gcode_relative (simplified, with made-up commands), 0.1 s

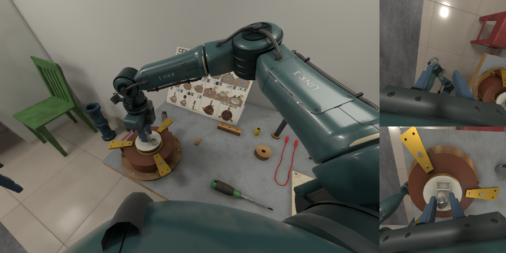R 479 17 116, 1 0 -100, 86 -50 0, 29. L 331 330 182, 0 0 -100, 71 -70 0, 46. Base. Head -18 46. Camera 106 -25 510, 66 -22 -72, -32 -95 0

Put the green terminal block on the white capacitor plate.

T1 G91 G1 X0.2 Y-1.4 Z11.9
